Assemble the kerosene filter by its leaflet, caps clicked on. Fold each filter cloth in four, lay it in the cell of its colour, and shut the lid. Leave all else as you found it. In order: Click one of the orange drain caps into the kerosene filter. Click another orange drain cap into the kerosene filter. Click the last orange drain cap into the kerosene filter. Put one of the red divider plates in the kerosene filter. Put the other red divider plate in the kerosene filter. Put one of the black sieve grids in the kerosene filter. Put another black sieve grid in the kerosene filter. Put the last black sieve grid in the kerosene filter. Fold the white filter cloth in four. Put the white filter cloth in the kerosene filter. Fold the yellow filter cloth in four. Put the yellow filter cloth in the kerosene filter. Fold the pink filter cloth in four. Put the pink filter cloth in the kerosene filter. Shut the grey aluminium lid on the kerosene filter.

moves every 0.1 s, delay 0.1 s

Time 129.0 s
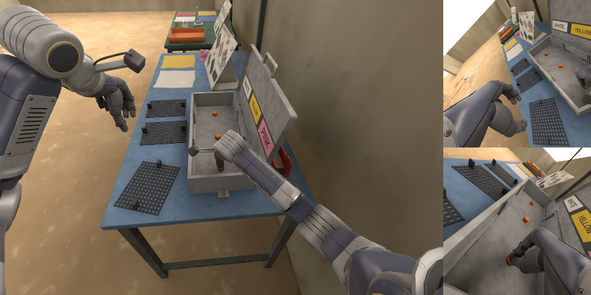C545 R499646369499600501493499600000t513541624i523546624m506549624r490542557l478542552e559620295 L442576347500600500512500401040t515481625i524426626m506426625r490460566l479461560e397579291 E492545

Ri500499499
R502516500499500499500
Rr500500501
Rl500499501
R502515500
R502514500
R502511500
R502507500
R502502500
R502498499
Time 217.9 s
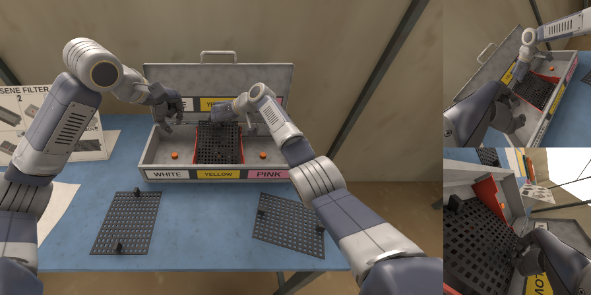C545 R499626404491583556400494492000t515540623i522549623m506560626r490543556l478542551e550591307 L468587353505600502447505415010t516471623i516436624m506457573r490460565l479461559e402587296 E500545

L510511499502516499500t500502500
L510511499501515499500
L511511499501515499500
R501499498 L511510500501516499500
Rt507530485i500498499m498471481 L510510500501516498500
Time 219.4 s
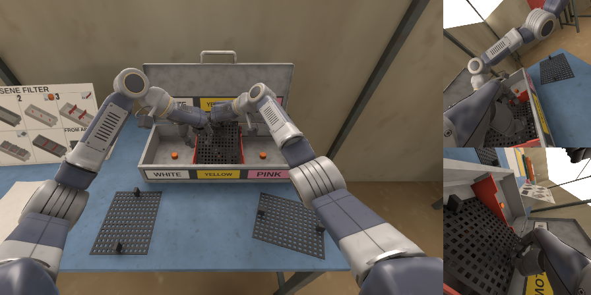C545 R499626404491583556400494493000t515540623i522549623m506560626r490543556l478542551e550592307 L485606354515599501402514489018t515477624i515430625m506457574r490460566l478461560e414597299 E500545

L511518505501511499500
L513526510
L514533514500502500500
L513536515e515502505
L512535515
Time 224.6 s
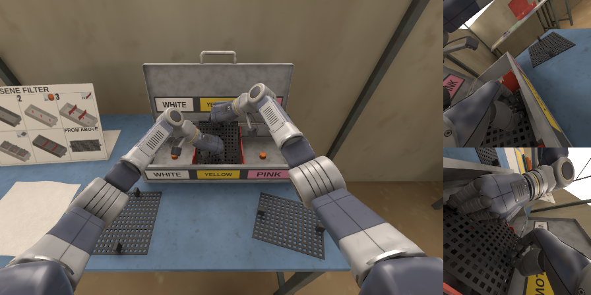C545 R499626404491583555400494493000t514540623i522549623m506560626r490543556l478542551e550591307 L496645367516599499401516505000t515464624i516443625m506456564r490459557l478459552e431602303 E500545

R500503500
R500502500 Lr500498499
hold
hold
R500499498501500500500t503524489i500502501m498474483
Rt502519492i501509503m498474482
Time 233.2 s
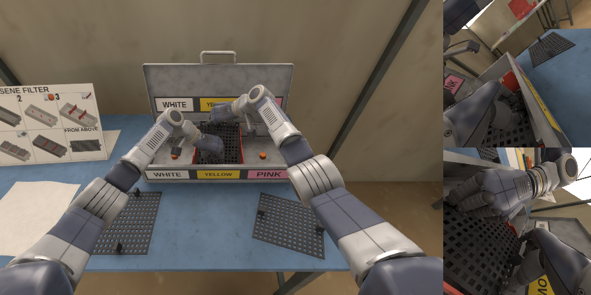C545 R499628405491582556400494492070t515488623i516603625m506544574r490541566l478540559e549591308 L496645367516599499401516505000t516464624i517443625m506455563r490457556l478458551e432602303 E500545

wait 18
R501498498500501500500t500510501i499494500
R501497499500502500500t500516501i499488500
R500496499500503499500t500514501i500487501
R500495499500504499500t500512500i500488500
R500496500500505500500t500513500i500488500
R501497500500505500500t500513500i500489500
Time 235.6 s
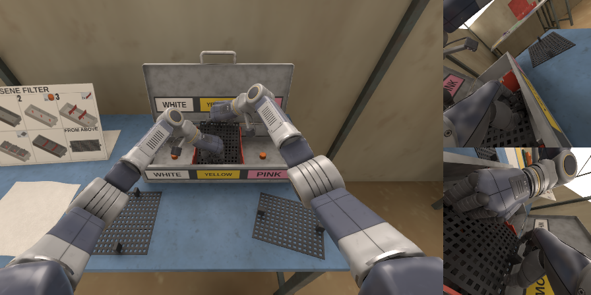C545 R499627406494583556400495497046t515505625i515588626m506544574r490541566l478540559e549591307 L496645367516599499401516505000t516464624i517443625m506455563r490457556l478458551e432602303 E500545

R500497499500503499500t500511500i500488500
R501498499t500509500i500488500
Rt500508500i500488500
Rt500509500i500494500
Rt500501499i500496499
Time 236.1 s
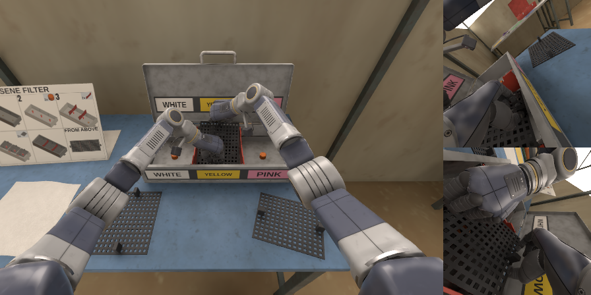C545 R500626407497583556400495502020t515522625i515569626m506544574r490541566l478540559e550592307 L496645367516599499401516505000t516464624i517443625m506455563r490457556l478458551e432602303 E500545

Rt501510498i502487497m500500498r500500498l500500499
Rt500502499i500497499m499500500r499500500l500499500
Rt501511498i501490498m500500499r500500498l501500499
Rt501518494i502485494m500500497r500500497l501500497
Lt505476490i505527486
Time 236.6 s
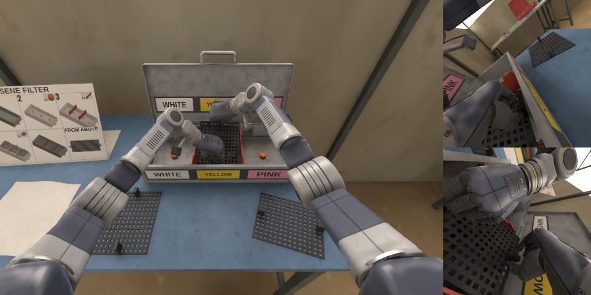C545 R499626407497583556400495502006t516531623i516560624m506544573r490540565l479539559e550592307 L496645367516599499401516505000t516464624i517443625m506455563r490457556l478458551e432602303 E500545

Rt499493502i499510502m500500502r500500502l500500502
R500499498t499491503i498512503m500500502r500500502l500500502
Rt499498501i499504501m500500503r500500503l500500503
Rt501514496i502487496m500500499r500500499l500500499
Rt503526491i505474490m500500497r500500497l500500497
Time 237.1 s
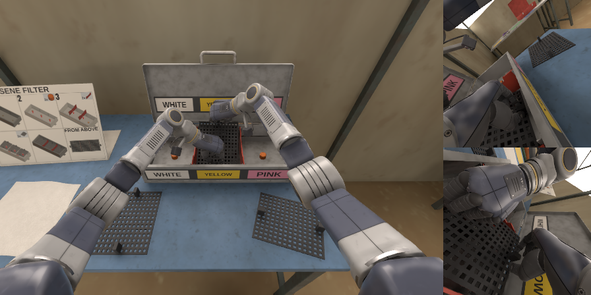C545 R499626407497583556400495502011t515529624i515565626m506544573r490540565l479539559e549592307 L496645367516599499401516505000t516464624i516443625m506455563r490457556l478458551e432602303 E500545

Rt500502501i499504501m500500501r500500501l500500501
Rt500502500i499498500m500500501r500500501l500500501
Rt500512496i499487495m500500499r500501499l501500500
Rt503522490i504475488m500500497r500500497l501500497
Ri504477489m500500497r500500497
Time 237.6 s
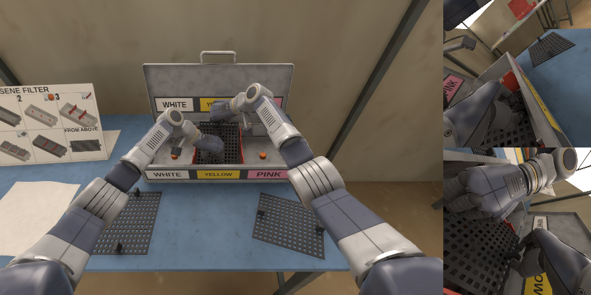C545 R499626407497583556400495502000t515537623i516560625m506544573r490541565l479539558e549592307 L496645367516599499401516505000t516464624i516443625m506455563r490457556l478458551e432602303 E500545

Rt503522490i505476489m500500497r500500497l500500498
R500499498m500500497r500500497l500500498
Rt502522491m500500497l500501498
Rm500500497r500500497l501501498
hold
Rm500500497r499501498l500501498
hold
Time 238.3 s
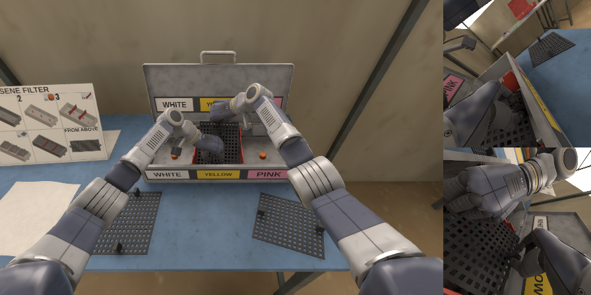C545 R499626407497583556400495502000t515538623i516559624m507544565r490541558l479541553e549592307 L496645367516599499401516505000t516464624i516443625m506455563r490457556l478458551e432602303 E500545

hold
Rm500501498r500501499l500501499 Lt503475490
L501497498499499500500
R500498498500499500500 L502495498499498500500
R500497498500498500500r500501499 L503493497499498500500
R500497498500497500500 L503492497499498500500
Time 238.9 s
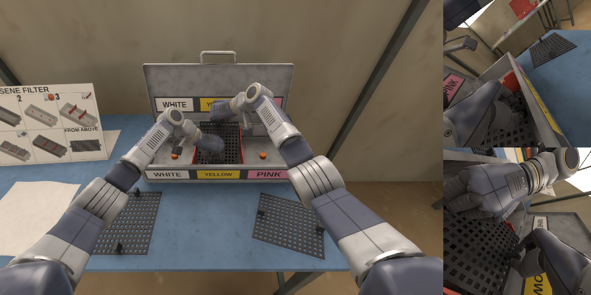C545 R499626407497583556400495501000t515538623i516559624m507545562r490542557l478542551e549591307 L496644367516599498401516503000t516464624i516444625m506455563r490457556l478458551e432602303 E500545

R500497498500497500500 L503490496499497500500
R500496497 L502489495
R501496496500499500500 L501490495
R501497496 L501490495499500500500e497496501
L501490495e496495502
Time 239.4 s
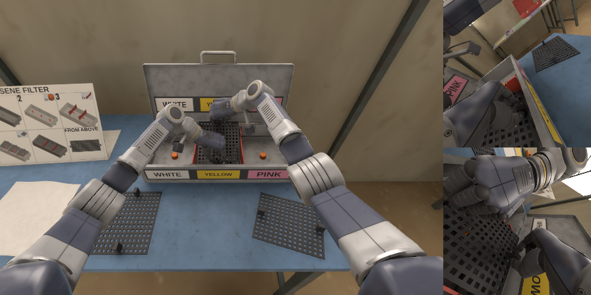C545 R499624406495583556400496497000t515538623i516559624m507545562r490543556l478542551e549589308 L497639365515599497401515500000t516464624i516444625m506455563r490457556l478458551e430602302 E500545

R500499496 L500490494499500500500
R500499495 L500490494
R501500495 L501491494499500499500
R501502495 L501493494
R500502495 L500494494499500500500
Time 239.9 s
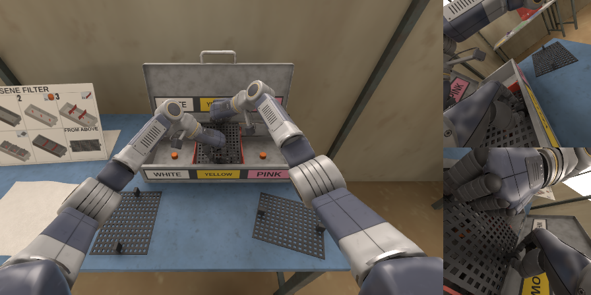C545 R499624405495583556400495497000t515538623i516559624m507545562r490543556l478542551e550591308 L498635363516599495401516500000t516464624i516444625m506455563r490457556l478458551e428601302 E500545

R500502495 L500495495
Re503499500 L500496497
L500497498499500500500
hold
hold
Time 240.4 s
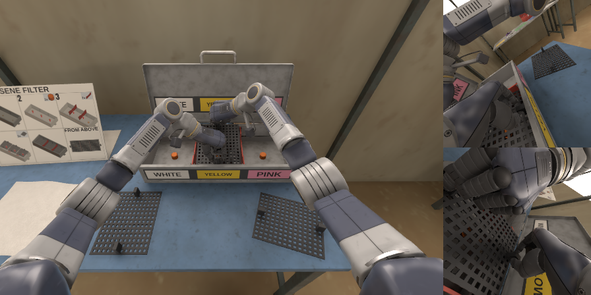C545 R499625404495583556400496497000t515538623i516559624m507545562r490543556l478542551e551592307 L497633361515599493401515499000t516464624i516444625m506455563r490457556l478458551e427601302 E500545

hold
R500500498
R500501498 L500499498
R501503498
R501505499501499500500
R500507499
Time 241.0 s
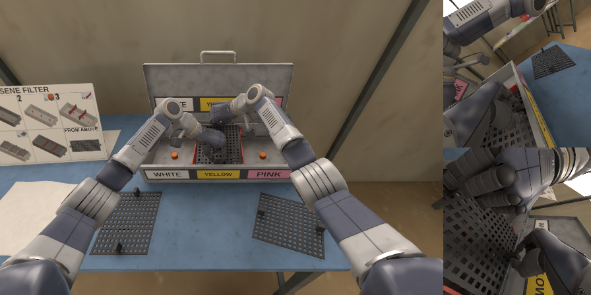C545 R499627404495583556400496497000t515538623i516559624m507545562r490543556l478542551e551593307 L497633361515599493401515499000t516464624i516444625m506455563r490457556l478458551e427601302 E500545

R500508499 L501500499
R500509499 L501502499
R500509499 L500503499
R500508499 L500504499
R501508498 L500504499
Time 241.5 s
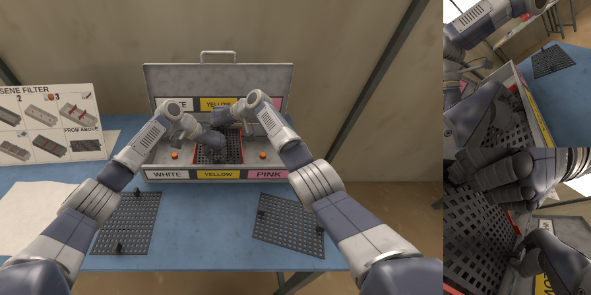C545 R499632405494583556400496496000t516538623i516559624m507545562r490543556l478542551e550593307 L498635361515599493401515499000t516464624i516444625m506455563r490457556l478458551e428602302 E500545

R500507498 L501503499
R500505499 L500502499
R500502499 L500501499501499500500
R501501498
hold
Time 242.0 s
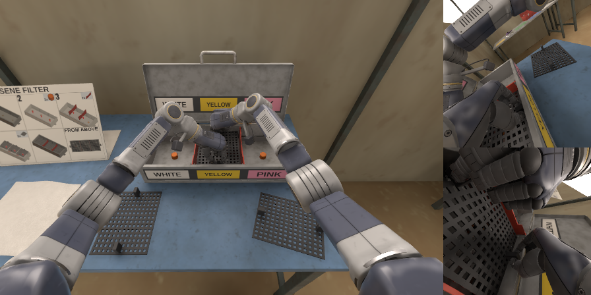C545 R499635405494583556400496496000t516538623i516558624m507545562r490543556l478542551e549594306 L498637361516599493401516499000t516464624i516444625m506455563r490457556l478458551e428602301 E500545

hold
hold
R500500498 L500500499
R500501498 L500501499
R500504498 L500502499
R501507499 L500503499t502474489i505526487
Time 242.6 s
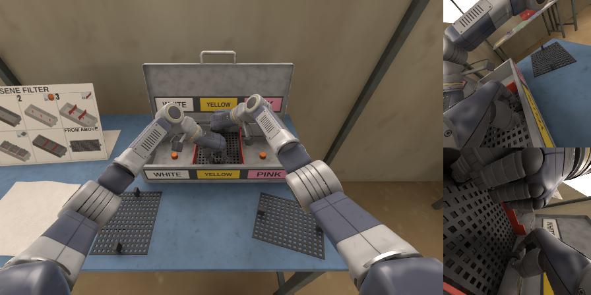C545 R499636405494583556400496496000t516538623i516558624m507545562r490543556l478542551e549594306 L498637361516599493401515499000t516464624i516444625m506455563r490457556l478458551e428603301 E500545

R501508499 L500504499
R500506499 L500504499
R500504498 L501503499
R500502498 L501502499
hold
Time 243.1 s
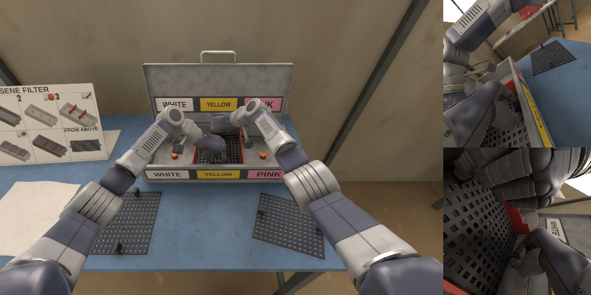C545 R499640405494583556400496496000t516538623i516558624m507545562r490543556l478542551e548594306 L498640361516599493401515499000t516464624i516444625m506455563r490457556l478458551e428604301 E500545

hold
Rt501517493i503482493 Lt501481493i503521491
Rt500506498i501494498 Lt500493498i501507498
Rt500499500i500501500 Lt500501500i499499500
Rt500498500i500502500 Lt499502500i497498500
Rt500497500i500503500 L500500498t500503500i499497500
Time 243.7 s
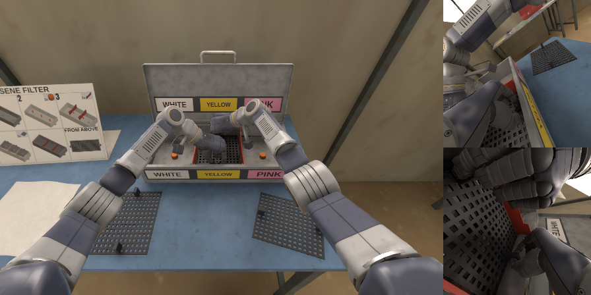C545 R499640405494583556400496496001t516536623i516560624m507545562r490543556l478542551e548594306 L498640362516599493401515499001t516465624i517442626m506455563r490457556l478458551e428604301 E500545

Rt500496500i500504500 Lt500504500i499497500
Rt500491501i500508501m500499505r500500503l501498502 Lt499509500i499491500m500502503r500502503l500501504
Rt499491501i499506501m500499506r500499504l500499503 Lm500501507r500501503l500501503
Rm500500507r500498507l501498506 Lm500501507r500502506l501502505
Rm500500506r500499504l500499504 Lm500500503r500501503l500500503
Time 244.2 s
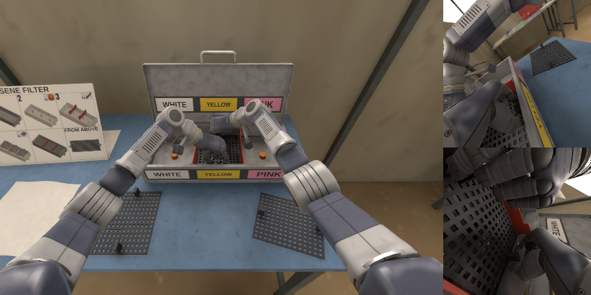C545 R499640405494583556400496496013t515528624i516568625m507544566r490542559l479541553e548594306 L498640361516599493401516499013t515474624i516433626m506457566r490458558l478459553e428604301 E500545

Rm500500502r500501503 Li500499500m500500502l500500503
Rm500500502r500500502l500500502 Lm500499503r500500502l500500503
Ri500501500m500500502r500499503 Ll501500502
Rl500500502 Lm500500502r500500502
Rm499500502 L500499499m500500502r500500502l501500501
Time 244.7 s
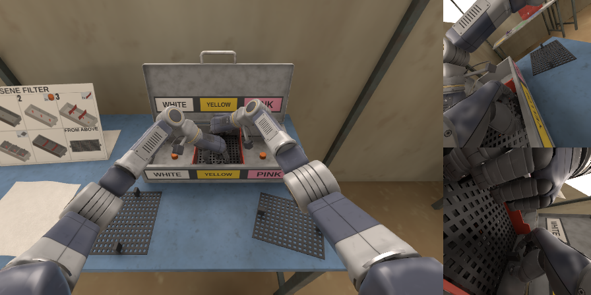C545 R499640405494583556400496496017t515525624i515569625m507544572r490540565l478539558e548594306 L498640361516599493401516499017t515476624i516431626m506456572r490459563l478460558e428604301 E500545

L500496499r500500502
Rm500500501 L500493499l500501501
R500495497 L500487499r500501501
R500490497 L500481499r500501501
R501482496 L500474498
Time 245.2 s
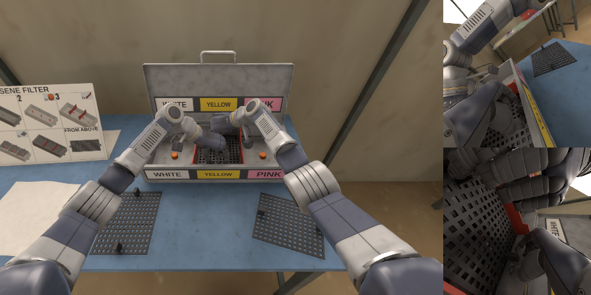C545 R499639405494583556400496496017t515525624i515570625m506544574r490540566l478539559e548594306 L498636362516599494401516499017t515476624i516431626m506456574r490460565l478461560e428603301 E500545

R501474495 L500470497
R503467495 L497472494e493489504
R505464493500502500500 L493476489501501500500
R515470488500506500500 L488483482
R525480482500509500500 L484489476502500500500
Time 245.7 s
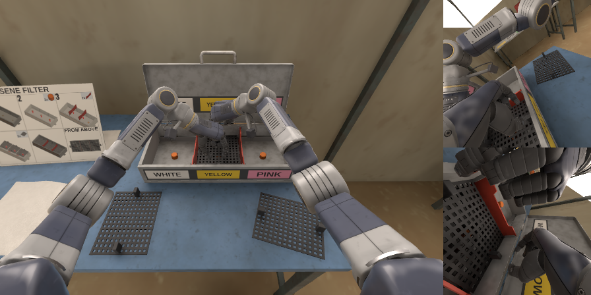C545 R501623403496582556400496498017t515525624i515570625m507544574r490540566l478539559e552594306 L495622358516599495401516500017t515476624i516431626m506456574r490460566l478461560e424599302 E500545

R533488479500512500500e531522485 L482492473502500500500
R536491478500514500500 L481493471502501500500
R537493477500514500500 L482495471502501500500
R537493478500514500500 L483496472502501500500
R537493478500514500500 L486499471
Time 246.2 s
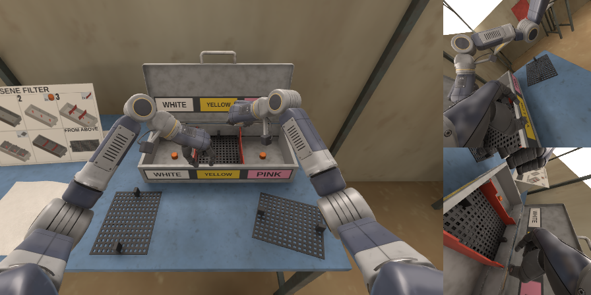C545 R520618391509582556403496522017t515525624i515570625m507544574r490540566l478539559e568607297 L485618344516599499401516501017t515476624i516431626m506456574r490460566l478461560e414606293 E500545

R537494478500515500500 L489502469e488513480
R533495477500515500500 L492505468500500500500e490514478
R527497476500515499500 L494507468
R521499474499515499500 L494507468
R517501473499516500500 L494507470
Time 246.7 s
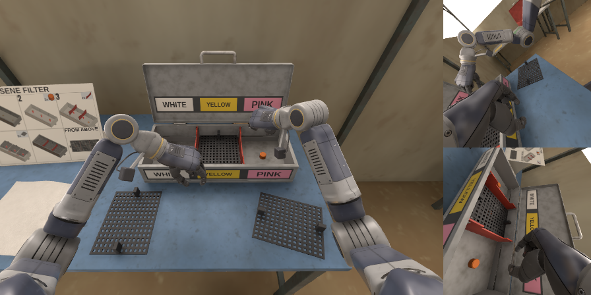C545 R538615379525582552413496549017t515525624i515570625m507544574r490540566l478539559e575616286 L480621328516599500401516501017t515476624i516431626m506456574r490460566l478461560e408615281 E500545

R516502473500516500500 L495506474
R516502473500516499500 L496505479
R515502473500516499500 L498503485
R515502474500516499500 L499502491
R516502474500516500500
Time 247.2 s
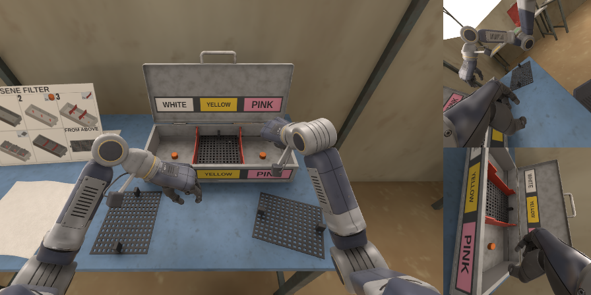C545 R547617364539582542431496573017t515525624i515570625m507544574r490540566l478539559e573625276 L477623317516599500401516501017t515476624i516431626m506456574r490460566l478461560e408622270 E500545

R516502474500516500500
R516502473499515499500 L500499499
R516501473499515499500
R516501473500516500500
R516502473500516500500
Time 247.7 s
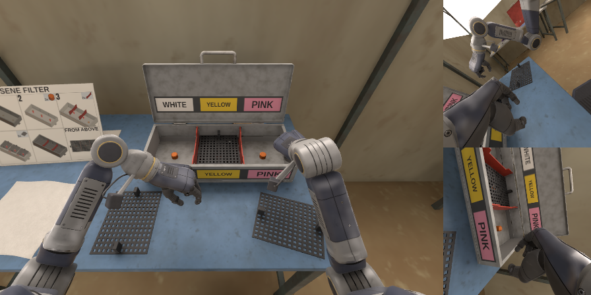C545 R556618349550582529456496590017t515525624i515570625m507544574r490540566l478539559e570630267 L477624317516599500401516501017t515476624i516431626m506456574r490460566l478461560e408622270 E500545

R516502474500516499500
R516502474500516499500
R516502474500516500500
R516502474500516500500
R516502474500516499500e498503490
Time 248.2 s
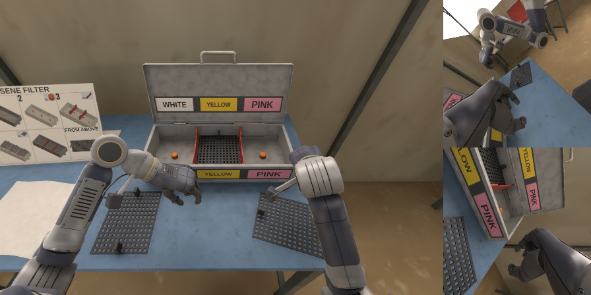C545 R564619334556582513485495599017t515525624i515570625m507544574r490540566l478539559e566634258 L477624317516599500401516501017t515476624i516431626m506456574r490460566l478461560e408622270 E500545

R517502474499516499500e498503490
R517502474499516500500e495503489
R515504474500515500500e493504485
R512511474500514499500
R508518476500512499500
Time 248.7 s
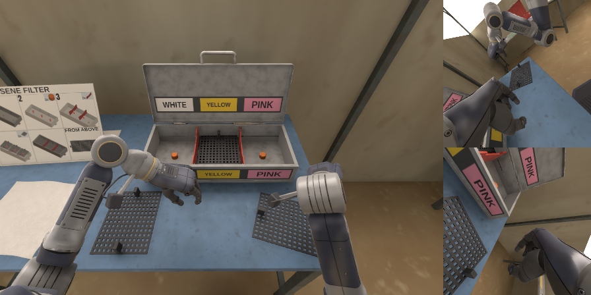C545 R573621319558581496514495599017t515525624i515570625m507544574r490540566l478539559e563637251 L477624317516599500401516501017t515476624i516431626m506456574r490460566l478461560e408622270 E500545

R504521480500509500500
R501520484500506500500
R501515488500504500500
R501510493500503500500
R500505497
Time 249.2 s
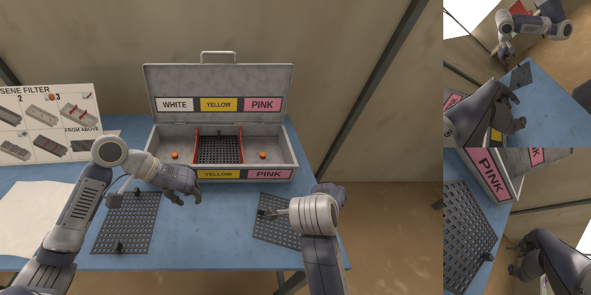C545 R574631310557581488527495596017t515525624i515570625m507544574r490540566l478539559e552639234 L477624317516599500401516501017t515476624i516431626m506456574r490460566l478461560e409622270 E500545

hold
R500499499
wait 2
Rt500496501i500505501m499500504
Rt500485502i500517502m499505523
Rt500473501i504524501m498528544
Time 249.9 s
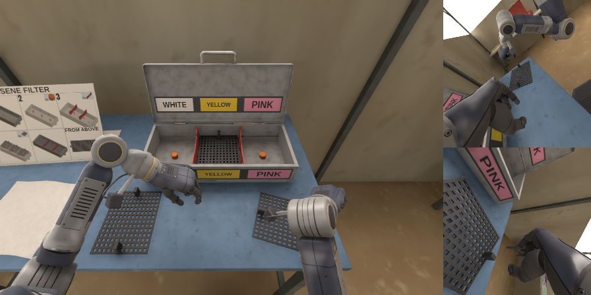C545 R574632310557581487528495596018t515524625i515571626m506543575r490540566l478539559e550639232 L477624317516599500401516501017t515476624i516431626m506456574r490460566l478461560e408622270 E500545

Rt500469498i507528498m498551544
Rt501478496i508519497m499553525
Rm503536506
Rt500496499i502503499m502517500
Rm502507500
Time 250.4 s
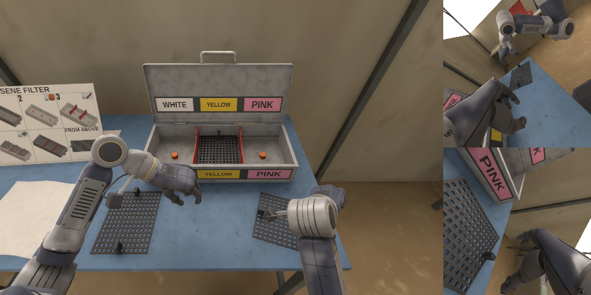C545 R574632310557581487528495596095t515490623i523604625m504596626r490540566l478539559e550639232 L477624317516599500401516501017t515476624i516431626m506456574r490460566l478461560e408622270 E500545

hold
hold
R501501499t500504501i500495501m500496500
R501502499t500512502i500488501m500488500
R500504499t500516501
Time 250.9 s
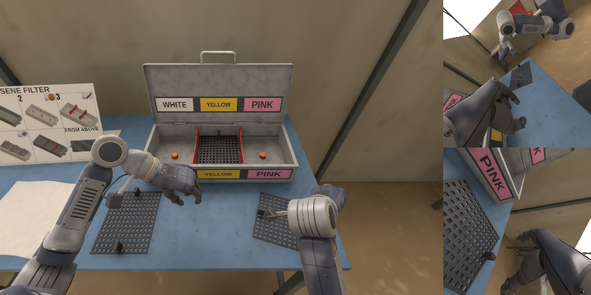C545 R574632310557581487528495596096t515490624i523600626m506604625r490540566l478539559e550639232 L477624317516599500401516501017t515476624i516431626m506456574r490460566l478461560e408622270 E500545

R500506499t500513500i500494499m500488500
R500508499t500510500i500493499m500488500
R500510499t500512500i500490500m500488500
R500511499t500513500i500490500m500488500
R501511499t500511500i500489500m500488500
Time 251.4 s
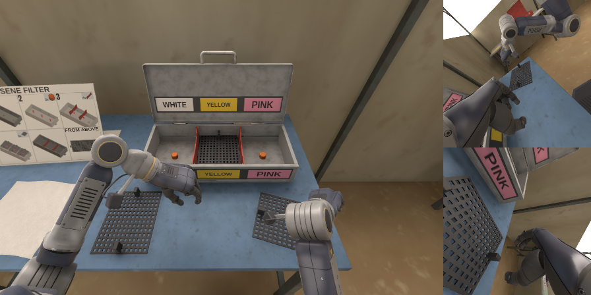C545 R574637310557581487528496596058t515511625i523585626m506584626r490540566l478539559e547638228 L477624317516599500401516501017t515476624i516431626m506456574r490460566l478461560e408622270 E500545

R501511498t500509500i500489500m500488500
R500511498t500509500i500488500m500489500
R500511499t500508500i500494500m500494500
R500511499500500500500t500503500i500494500m500496500
R501510499t500502499i500496499m500497499
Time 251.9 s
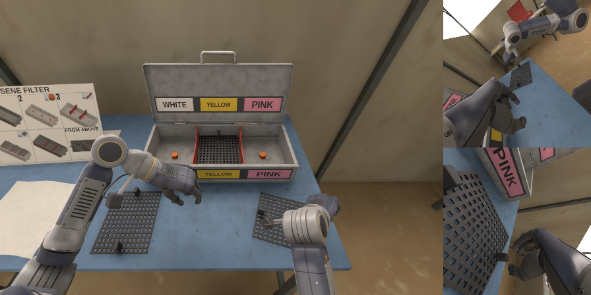C545 R574643309557581487528496596028t515526625i523570626m506568626r490540566l478539559e543637222 L477624317516599500401516501017t515476624i516431626m506456574r490460566l478461560e408622270 E500545

R501511499t501509497i500492498m500494498r500500498l501500499
R500511499t500501500i500499500m500499500r500500501l501500501
R500510499m500502501r500500501
R500508499m500503501
R500507499
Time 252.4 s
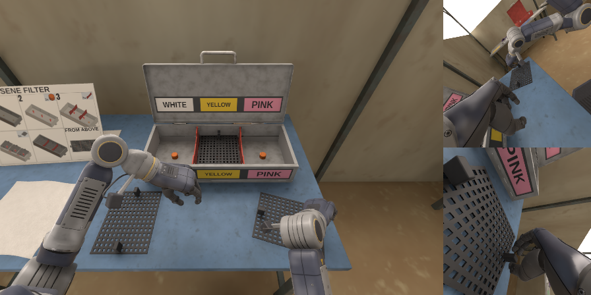C545 R574649309557581487528496596023t515528624i523566625m506566625r490540566l479539560e540636219 L477624317516599500401516501017t515476624i516431626m506456574r490460566l478461560e409622270 E500545

R500505499
hold
R501501499
hold
hold
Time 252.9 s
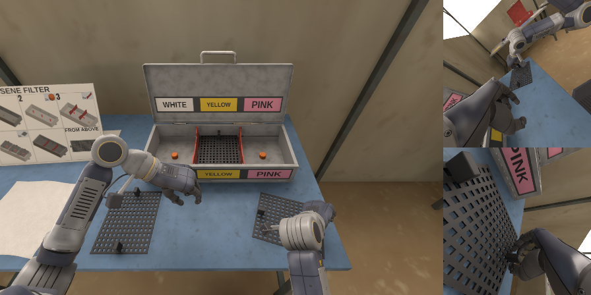C545 R574651309557581487528496596024t515527624i523566626m506567625r490540566l479539560e539635217 L477624317516599500401516501017t515476624i516431626m506456574r490460566l478461560e408622270 E500545

hold
hold
R500499500
R500500500
R500500500
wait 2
R500500499
Rt500505500i500495500m500496500
R500499499t500506500m500495500
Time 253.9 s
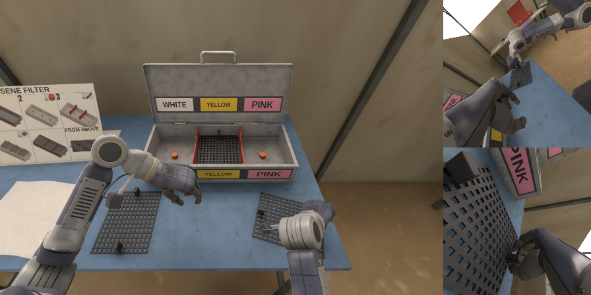C545 R574651310557581487528496596024t515527624i523566626m506567625r490540566l479539560e540635218 L477624317516599500401516501017t515476624i516431626m506456574r490460566l478461560e408622270 E500545

R500498498t500506500i500494500m500495500
Rt500505500i500494500m500495500
Rt500505500i500494500m500495500
Rt500505500m500495500
Rt500500499i500499499
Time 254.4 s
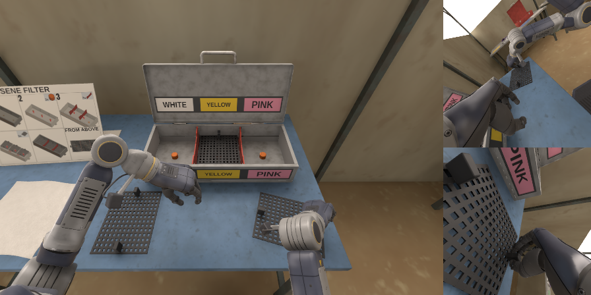C545 R574650309557581487528496596010t515534625i524558626m506559626r490540566l479539560e540635217 L477624317516599500401516501017t515476624i516431626m506456574r490460566l478461560e409622270 E500545

Rt501514495i499492497m500495497r500500498l500500499
Rt503527489i497486495m499489494r500500497l500500497
Rt504535483i496482492m499485491
R500497499t504534484r500500497l501500497
R501493499i497482492r500500497
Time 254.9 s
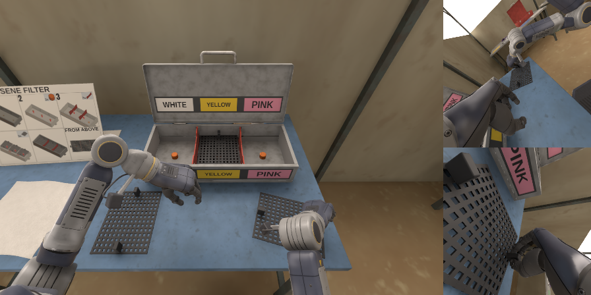C545 R574650309557581487528496596006t515536624i523557626m506557625r490540564l479540558e540635217 L477624317516599500401516501017t515476624i516431626m506456574r490460566l478461560e408622270 E500545

R501487500501500502500r500500497l500500498
R500483501501499503500r500500497l500500498
R499484503501494502500
R497489506500489501500r500501497l500501498
R495493508500486501500
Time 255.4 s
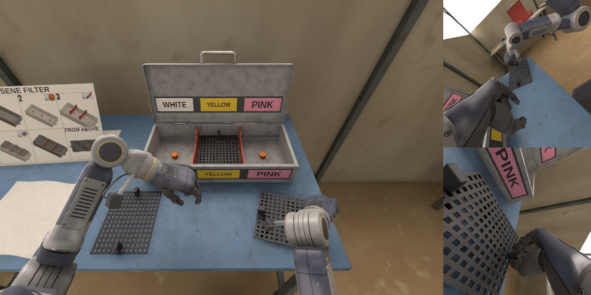C545 R574644310555583490524495597006t515536624i522557626m508557624r490540560l479540554e542636220 L477624317516599500401516501017t515476624i516431626m506456574r490460566l478461560e408622270 E500545

R494496510500483501500l500501498
R493498510500482501500r499501498l500501498
R493498510501482501500
R494498510501482501500
R494498510500482501500r500502499
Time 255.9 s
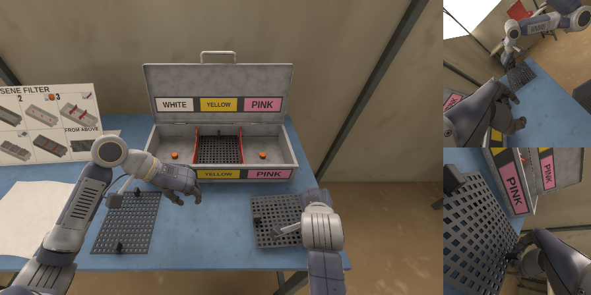C545 R571642317555583507494496600006t515536624i522557626m508557624r490541556l478541551e541636220 L477624317516599500401516501017t515476624i516431626m506456574r490460566l478461560e408622270 E500545

R493497510500482501500
R492497509501482501500
R490498509501483500500
R487499509500483500500
R485500509500482501500
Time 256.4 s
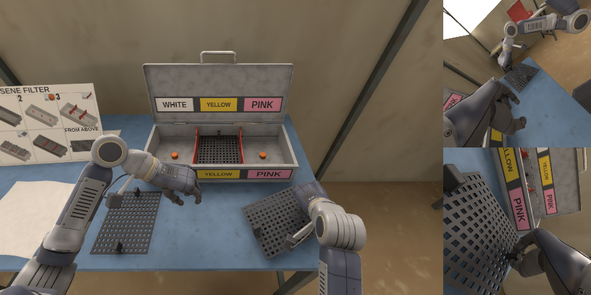C545 R566641323549584525461495592006t515536624i522557626m508557624r490543556l478541551e542637222 L477624317516599500401516501017t515476624i516431626m506456574r490460566l478461560e408622270 E500545

R485500508500482501500
R485499508500482500500
R486499509500482500500
R486500509500482500500
R486500508500482501500
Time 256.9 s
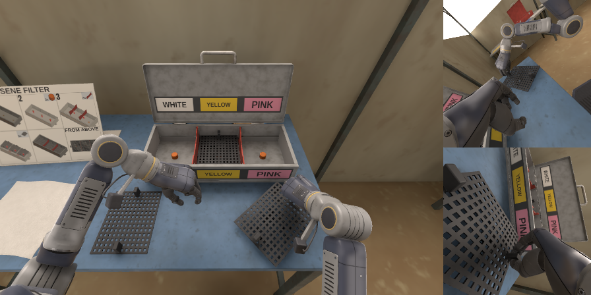C545 R558641330538584540432495573006t515536624i522557626m508557624r490543556l478541551e546638228 L477624317516599500401516501017t515476624i516431626m506456574r490460566l478461560e408622270 E500545

R485499507500482501500
R484500507500482500500
R482501506501482500500
R481501506501483500500
R481501506500483500500
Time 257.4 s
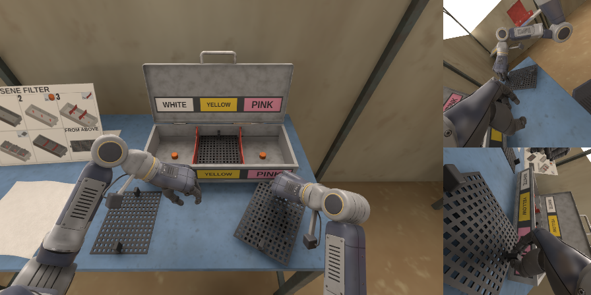C545 R548642335522583551411495546006t515536624i522557626m508556624r490543556l478541551e551639236 L477624317516599500401516501017t515476624i516431626m506456574r490460566l478461560e408622270 E500545

R482501506500482500500
R482501506500482500500
R481501505500482500500e515498518
R483504505501484500500
R487508504502487501500
